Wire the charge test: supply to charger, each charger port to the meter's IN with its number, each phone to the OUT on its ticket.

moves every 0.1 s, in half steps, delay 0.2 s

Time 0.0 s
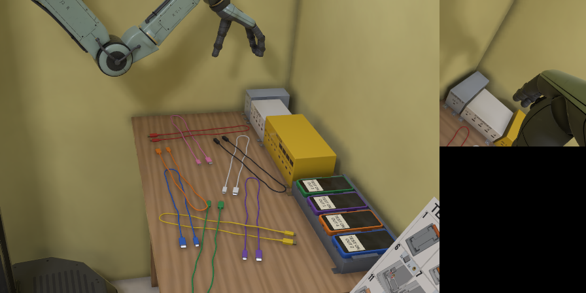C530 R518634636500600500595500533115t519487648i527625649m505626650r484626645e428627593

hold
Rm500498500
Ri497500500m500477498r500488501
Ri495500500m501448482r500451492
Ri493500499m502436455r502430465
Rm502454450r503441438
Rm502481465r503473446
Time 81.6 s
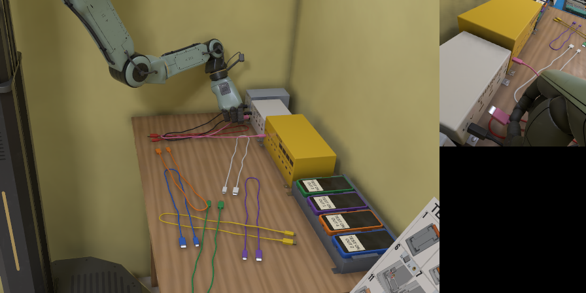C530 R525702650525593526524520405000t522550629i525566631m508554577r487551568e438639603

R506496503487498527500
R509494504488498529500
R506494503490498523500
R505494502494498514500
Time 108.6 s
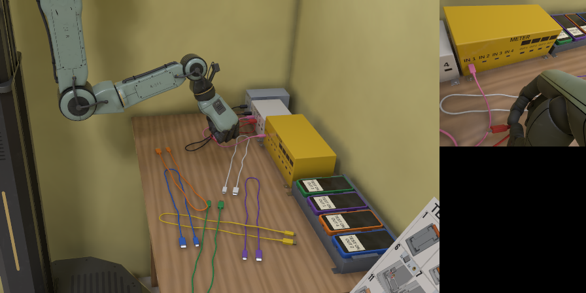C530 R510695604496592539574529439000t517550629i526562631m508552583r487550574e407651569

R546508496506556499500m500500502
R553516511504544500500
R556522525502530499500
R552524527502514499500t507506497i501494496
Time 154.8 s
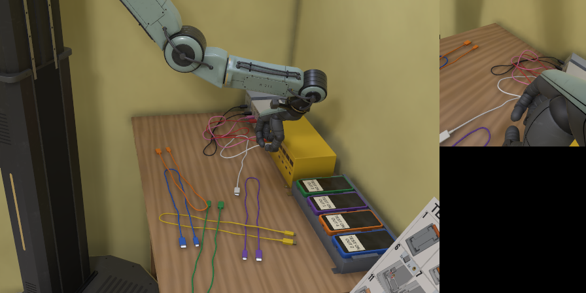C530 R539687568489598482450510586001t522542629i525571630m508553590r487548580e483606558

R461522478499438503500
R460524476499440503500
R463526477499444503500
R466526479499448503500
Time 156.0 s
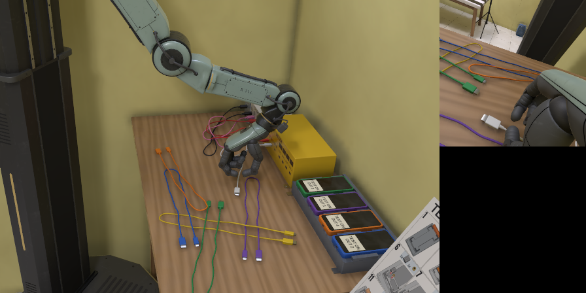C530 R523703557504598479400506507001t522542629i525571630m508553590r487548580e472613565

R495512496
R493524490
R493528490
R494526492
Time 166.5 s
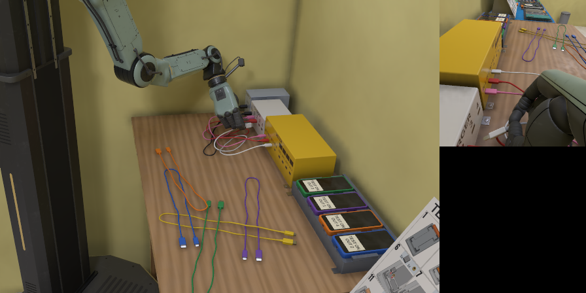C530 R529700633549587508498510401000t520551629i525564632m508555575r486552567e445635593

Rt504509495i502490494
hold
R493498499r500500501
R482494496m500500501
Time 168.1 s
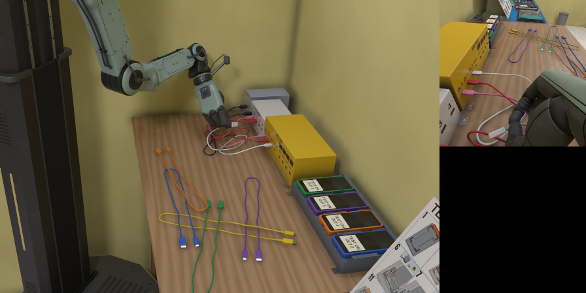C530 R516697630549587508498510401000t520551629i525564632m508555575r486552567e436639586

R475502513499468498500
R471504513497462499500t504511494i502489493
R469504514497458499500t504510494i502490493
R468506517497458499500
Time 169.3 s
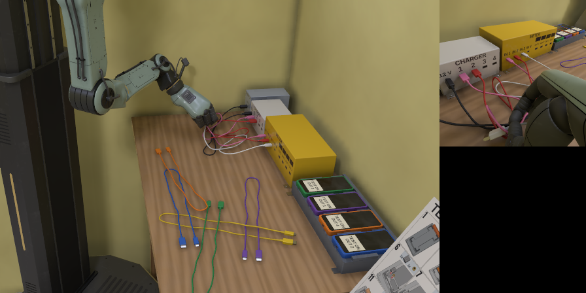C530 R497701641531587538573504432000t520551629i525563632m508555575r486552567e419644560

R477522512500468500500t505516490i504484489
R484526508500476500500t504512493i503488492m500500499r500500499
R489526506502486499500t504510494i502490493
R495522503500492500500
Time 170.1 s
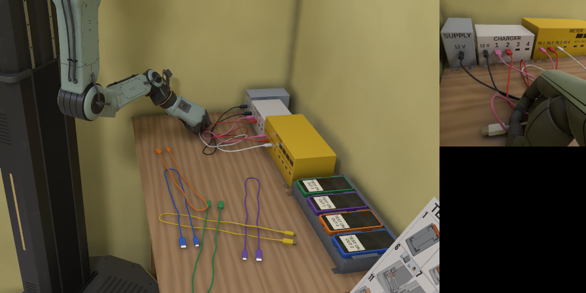C530 R489710646517587546593502462000t520550629i525564632m508555575r486552567e415643551

R500502500t502482502i498516500m500499507r500499507
Rt501485501i498513500m500500503r500499507
Rt501490501i499508500m500500504
hold
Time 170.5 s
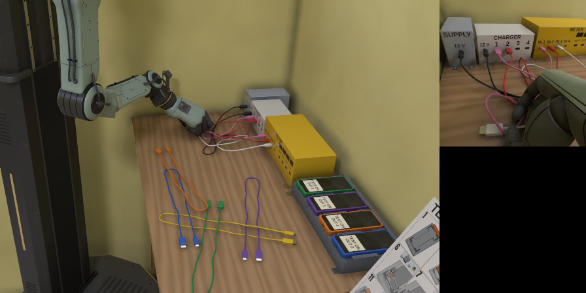C530 R489710646517587546592502462008t522537628i523576630m508553585r486549576e415643551

Rt500501500i500501500
Rt499504500i500497500
Ri500496500
Rt500503500
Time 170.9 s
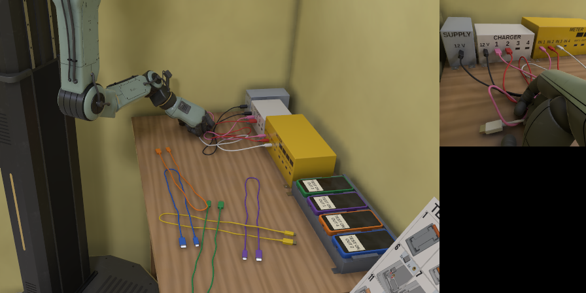C530 R489710646517587546592502462019t523530629i523583630m508552589r486549580e415643551

Ri500498500
hold
hold
hold
hold
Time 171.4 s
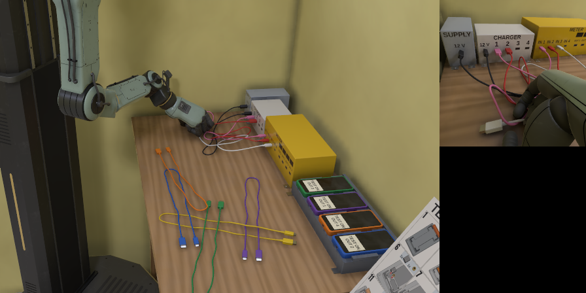C530 R489710646517587546592502462013t522534629i523579630m508552589r486549580e415643551

hold
R500498500
R500494500
R500490500
R497486499
R496482497
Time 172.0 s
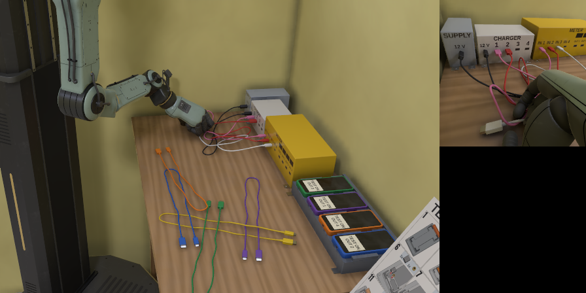C530 R489709646517587546592502462013t522534629i523579630m508552589r486549580e415643551

R495478496
R494476497
R495478498
R495482498
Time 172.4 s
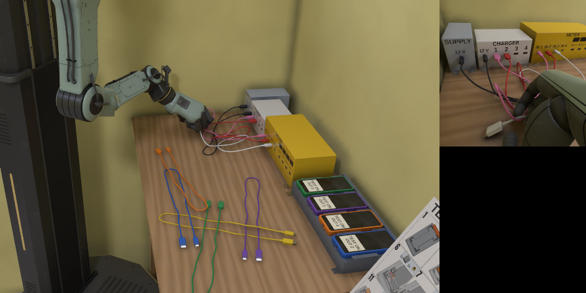C530 R488705645517587546592502462013t522534629i523579630m508552589r486549580e414643549

R495486498
R496490497
hold
hold
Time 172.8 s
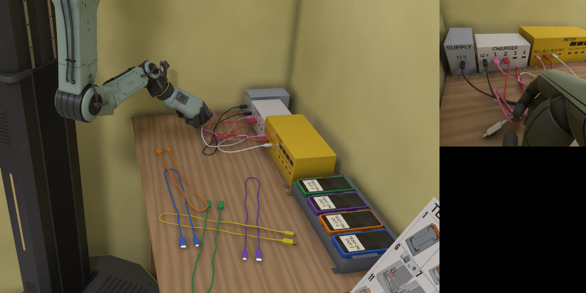C530 R486701645517587546592502462013t522534629i523579630m508552589r486549580e414643548

hold
R510492488498498501500t500499500
R521484475494494501500t500502500i500496500
R531478461490492503500t500504500
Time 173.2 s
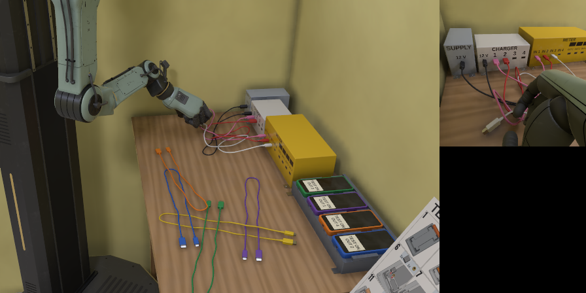C530 R487700644516588545593502463013t522533629i523579630m508552589r486549580e413643547

R538474448488490504500t500504500i501495500
R546470437485486506500t500503499i501495500
R553468429482484505500t500502500
R557472427481484503500t500502500
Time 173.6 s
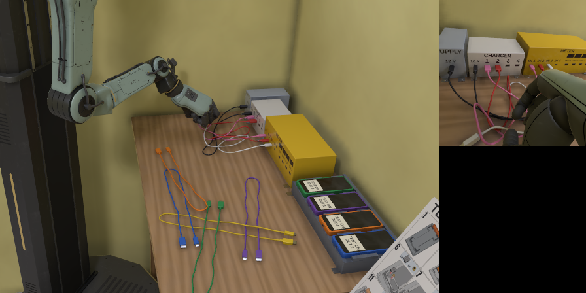C530 R494696634511591540595502469008t522537629i524574630m508552589r486549580e410642546

R558476426481484503500t500502500
R558476426481484503500t500503500
R557478427480484501500t500501499i500498499
R550480433482486500500t500499500i499500500
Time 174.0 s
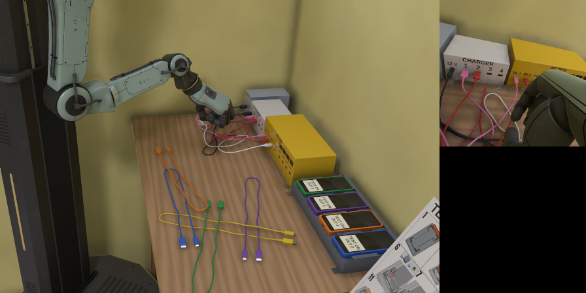C530 R508689615502596527598503483003t522540629i524571630m508552589r486549580e406642551

R545480440482488500500t500500499
R537482451485490501500t500505499i500496499m500500498r500500498
R531484461488492499500t501509497i502492497m500500496r500500496
R524488469491494500500t500500501i500501501m500500499r501500500
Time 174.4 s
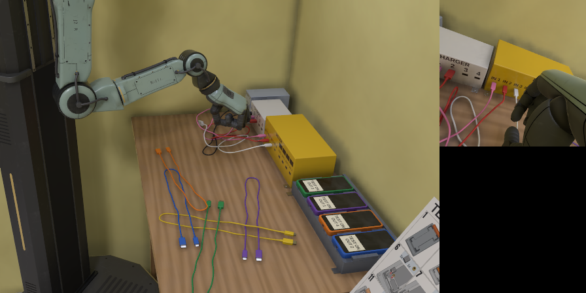C530 R518685601499599515600503492001t522541628i524570630m508552589r486549579e410643556

R517492477493494499500m500500502r500500502
R510494488t499496502i499505502
R503498496
hold
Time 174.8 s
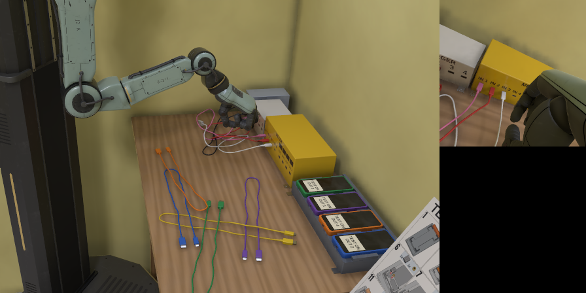C530 R522683596498599510600502497000t522542628i524570631m508552588r487549579e412643558

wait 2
B500500503
B500500511
B500500521
B500500531
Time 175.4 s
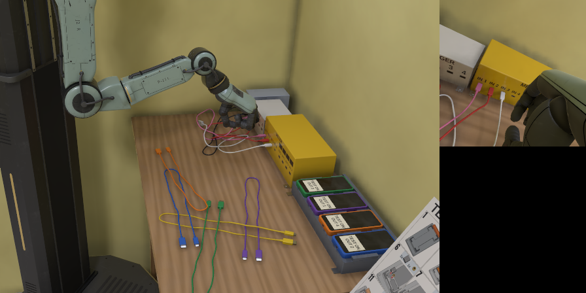C530 R522683596498599510600502497001t522542629i524571631m508553589r486549579e413643558

R499500503 B500500540
B500500548
B500500554
B500500558
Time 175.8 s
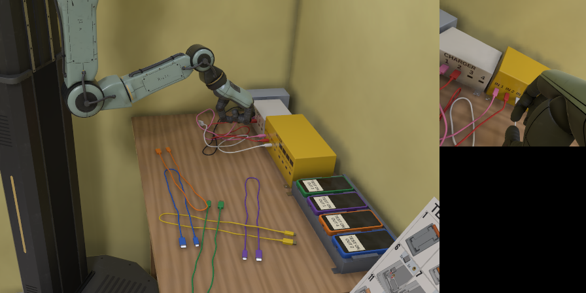C530 R519683607498599510600502506001t522542629i524571631m508553589r486549579e413643559

B500500561
B500500562
B500500562
B500500560
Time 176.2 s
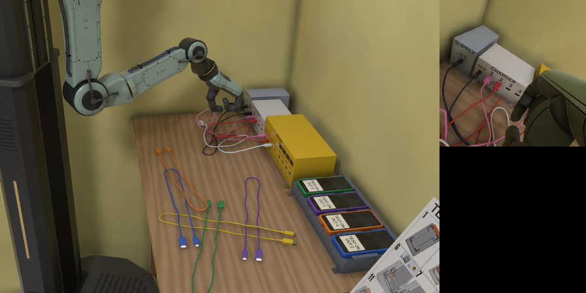C530 R508683630496599509597502526001t522542629i524571631m508553589r486549579e415643562

B500500557
B500500552
B500500546
B500500538
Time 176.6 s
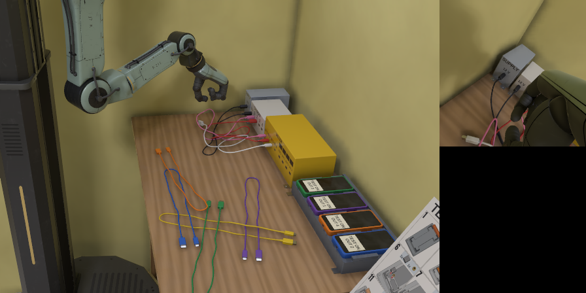C530 R495683649494599508590502543001t522542629i524571631m508553589r486549579e416643565

B500500529
B500500520
B500500510
R502500499 B496500502
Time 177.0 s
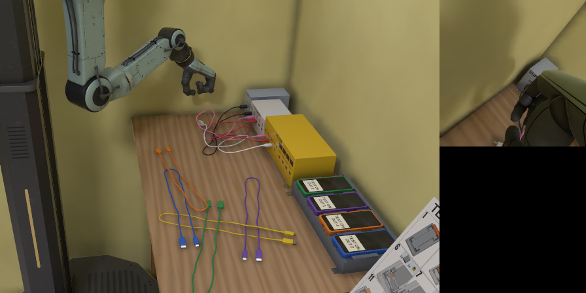C530 R486683658493599507586502552001t522542629i524571631m508553589r486549579e416643566

B487500499
B474500499
B463500500
B454500500
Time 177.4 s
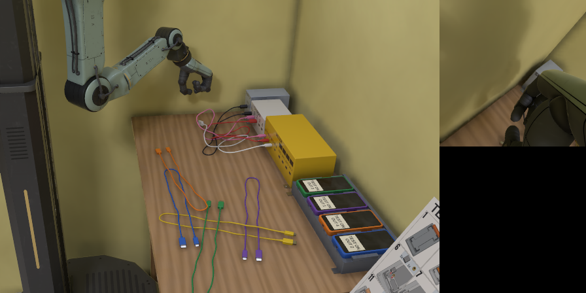C530 R483683659493599507585502553001t522542629i524571631m508553589r486549579e414643566

B449500500
B447500500
B449500500
B455500499
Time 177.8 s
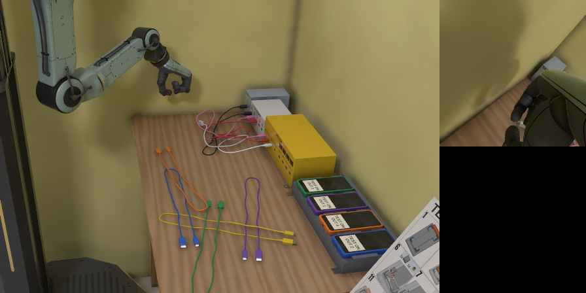C530 R461683653493599507585502553001t522542629i524571631m508553589r486549579e389643560

B464500499
B474500500
B486500500
hold
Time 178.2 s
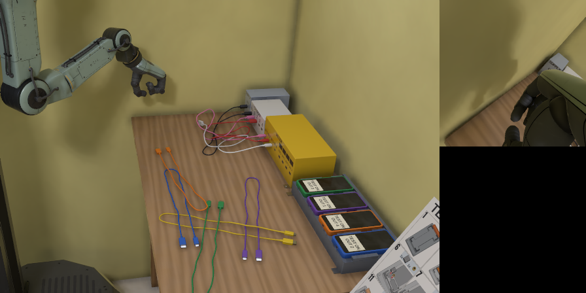C530 R444683649494600508585501553001t522542629i524571631m508553589r486549579e375643557

hold
hold
hold
hold
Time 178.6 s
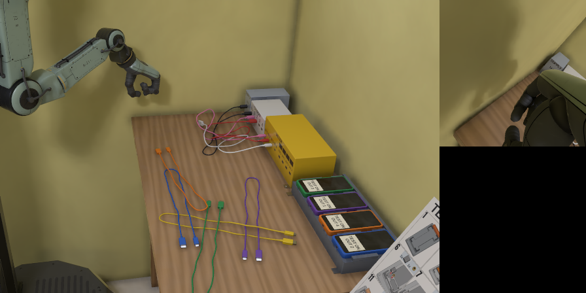C530 R441683649493599508585502553001t522542629i524571631m508553589r486549579e372643556

hold
hold
R504502500
R518504491500504500500t500497500i499503500
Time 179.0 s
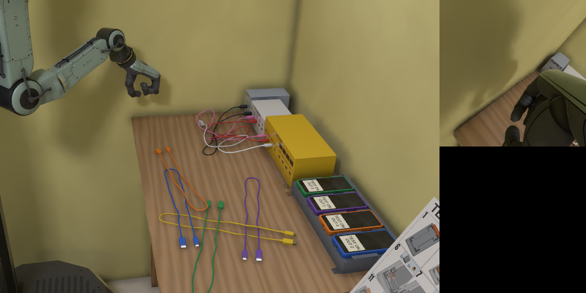C530 R441683649493599508585502553001t522542629i524571631m508553589r486549579e372643556

R533508481500508500500t500496500
R556512468500512500500
R576518460500516500500i500501500
R590522452500520500500
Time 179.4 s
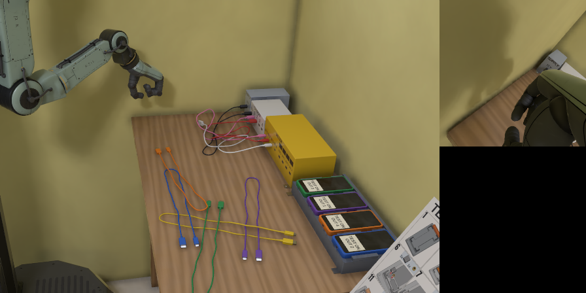C530 R445684647493599508586502551004t522540629i524573631m508553589r486549579e372643557

R599524448499522498500
R603524446499522498500
R604522445499522498500
R604522445499522498500
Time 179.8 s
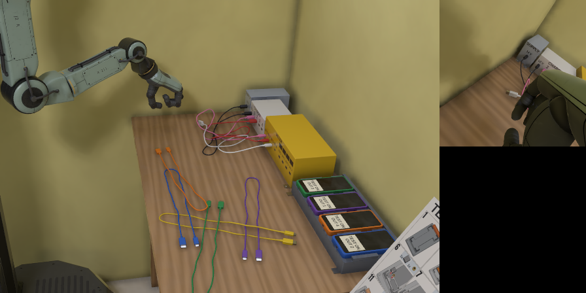C530 R467689635494599509593503536006t522538629i524574631m508553589r486549579e377644563

R599526448499522498500
R587532454499520498500
R568538462499516498500
R538546478
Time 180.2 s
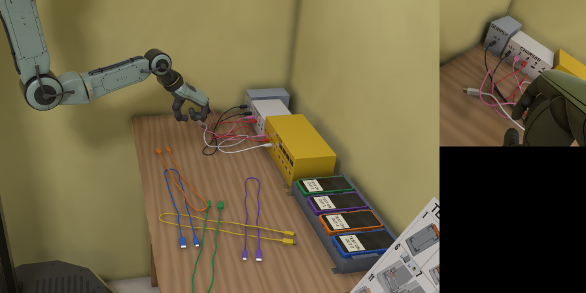C530 R489695623495599510598503520006t522538629i524574631m508553589r486549579e388643568

R511552494
R498546501
R498532501
R500516500
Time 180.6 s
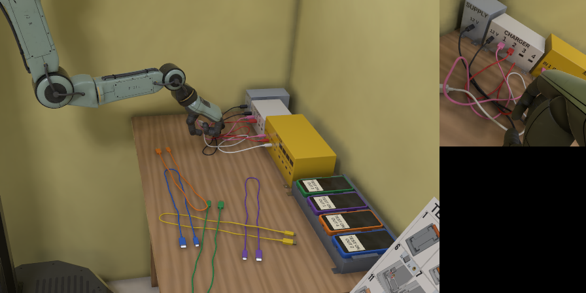C530 R496704619495599510599503515006t522538629i524574631m508553589r486549579e391642568

hold
hold
Rt500503500i500498500
Rt500506500i500495500
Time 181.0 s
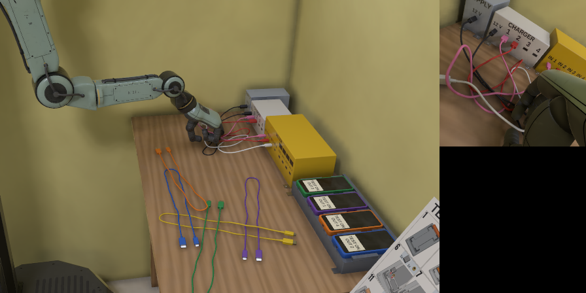C530 R496709619496599510599502515006t522538629i524574631m508553589r486549579e391642569

hold
Ri501495500
Rt500502500i501495500
Rt500503500i501495500
Rt500503500i500495500
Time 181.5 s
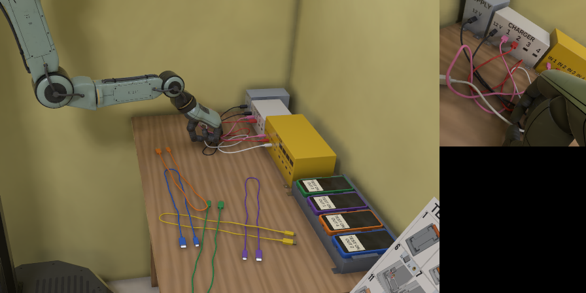C530 R496709619496599510599502515000t522543629i524569631m508553589r486549579e391642569

Rt500504500i500495499
R500498500t500504500i500495499
R500492500t500504500i501495499
R499484498t500502499i500498499
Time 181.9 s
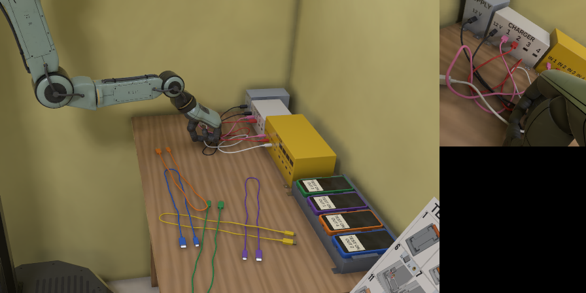C530 R496709619496599510599502515000t522546629i525564631m508553589r486549579e391642569

R500474491t501506496i501493495m500500499r500500499
R500470482t502512493i503488492m500500496r500500496
R501474468t503516490i504484489
R502484456m500500496r500500496
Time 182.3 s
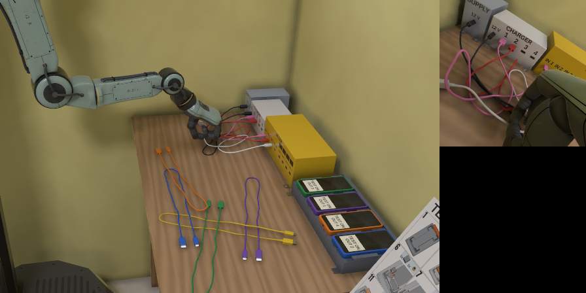C530 R496704617496599510599502515000t522547629i525563632m508553589r486549579e390642568

R499492451t502516491m500500496r500500497
R495498448m500500496r500500497
R491500448m500500496r500501497
R487500450m500500496r500501497
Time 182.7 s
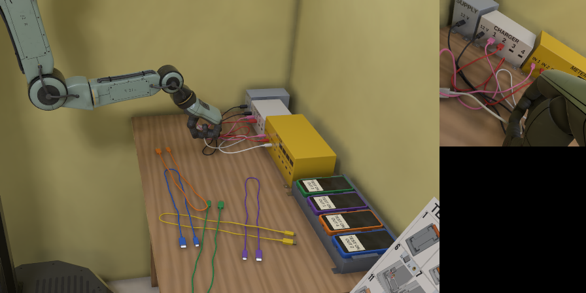C530 R496701608496599510599502515000t522547629i525563631m508553583r486549574e386643565

R483500450m500500496r500501497
R479502452m500500497r500501497
R480506454m500501498r500501497
R481512456m500501498r500501498
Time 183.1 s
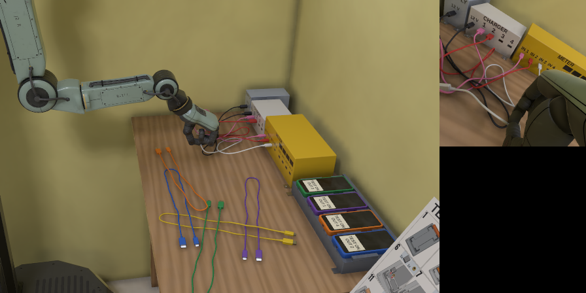C530 R492701596496599510599502515000t522547629i525563632m509553578r486550570e380643563

R484520465r500501499
R489526474
R493526483
R496524493
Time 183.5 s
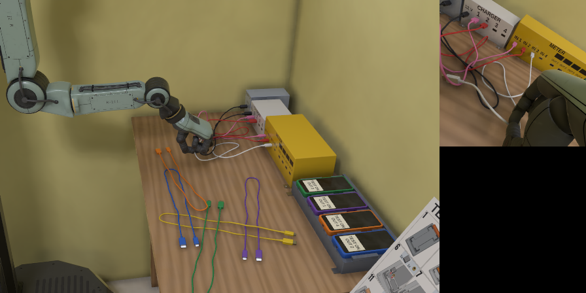C530 R488704588496599510599502515000t522547629i525563632m509554576r486551567e376644562

R496520497
R499514498t502515491i503486490
Rt501506498i501495497m500499503r500499503
Rt498486507i497516506m499499507r500499506
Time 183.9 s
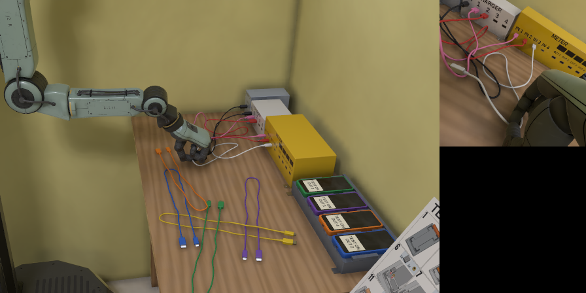C530 R487709586496599510599502515000t522547629i525563631m509554575r486552567e375644562

Rt497475508i495531508m499499512r501496509
Rt497471508i495531507r500497508
Rt498479504i496523504m500500506r500499506
Rt498484502i497517502m500500503
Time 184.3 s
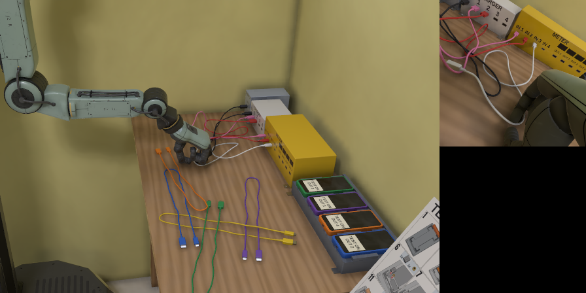C530 R488709586497599510599502515016t520532636i522581637m508552585r487548575e376643562

Rt498487502i498513502
R497510499t499490501i498511502
R497502499t499493501
R496492500
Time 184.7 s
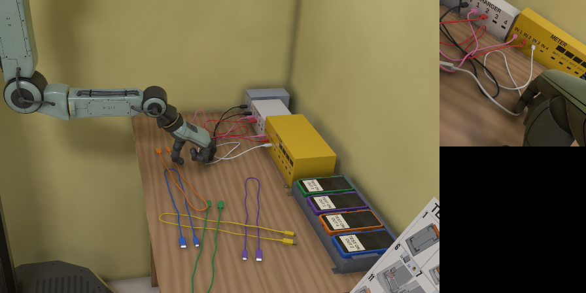C530 R488708586497599510599501515040t518515638i520597639m508552590r486548579e375644562

R500476500t501501500
R502462499t502506500i501496500
R500460500i501493499
R498466501i501493499
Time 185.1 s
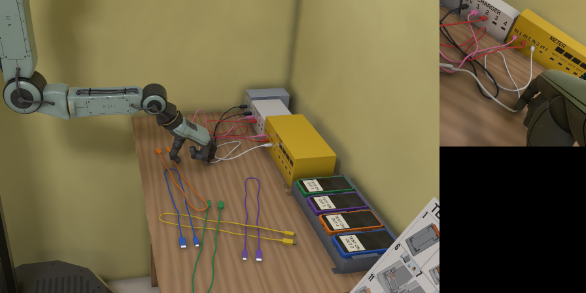C530 R488705586496599510599502515048t518511639i519604641m508552590r486548579e375644562

R500476500t500502500
R502484499
hold
hold
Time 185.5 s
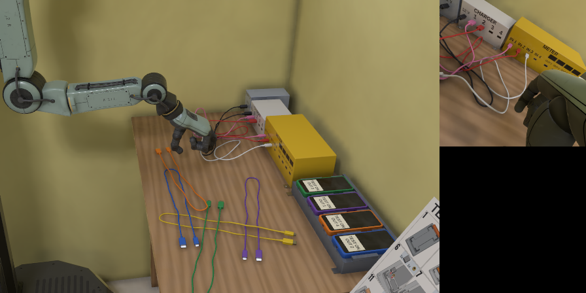C530 R487698586496599510599502515039t520516639i520596640m508552590r486548579e375644562

hold
hold
hold
hold
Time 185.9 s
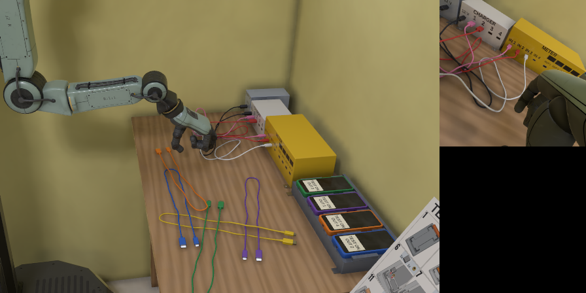C530 R488697586496599510599502515038t519517639i520596640m508552590r486548579e375644562

hold
hold
R506494515498502505500t501502495i501497495
R512488532498502510500t502506490i502493491
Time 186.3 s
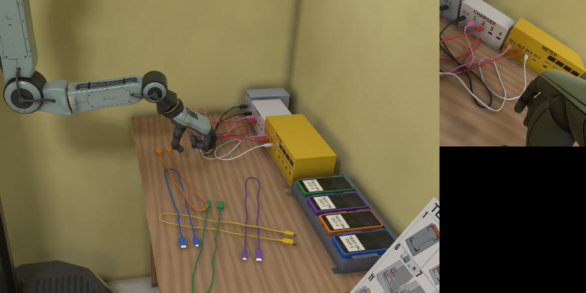C530 R488697586496599510599502515038t519517639i520596640m508552590r486548579e375644562

R519484549498500517500t502508491i502491492
R525484564497500524500t502510495i502491496
R529486577495500530500t501509498i501490499
R532492587494500532500i501490499
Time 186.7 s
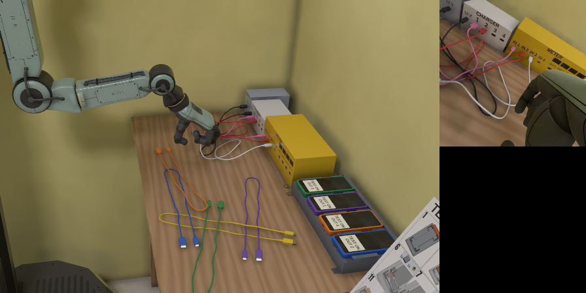C530 R490695594486599509598512514027t521524630i522587631m508552590r486548579e388643564

R535498588496502531500t500504500i500495500
R533504584496502531500t500504500i500495500
R520518568497500524500t500506500i500497500
R506532549498500517500t501499499i501496499m500500499
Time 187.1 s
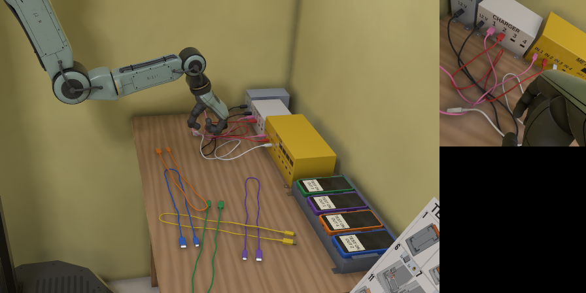C530 R496693611466594506593533513014t522532629i523578630m508552590r486548579e406638572

R489542526500500509500t500497500i500499500m500501500
R480540506t500501500
R480534497m500500501
R486524496t500505500
